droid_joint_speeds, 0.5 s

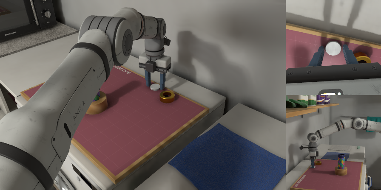R joints -30 72 40 -1 68 10, 710 374 35, 0 -1 -100, 34 -94 1, 48. Torso joints 550. Base. Camera 115 -247 574, 54 63 -56, 74 -67 -4

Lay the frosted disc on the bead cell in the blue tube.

[-0.01, -0.03, 0.05, 0.00, -0.01, 0.01, 0.70, 0.000, 0.000, 0.000, 0.000]
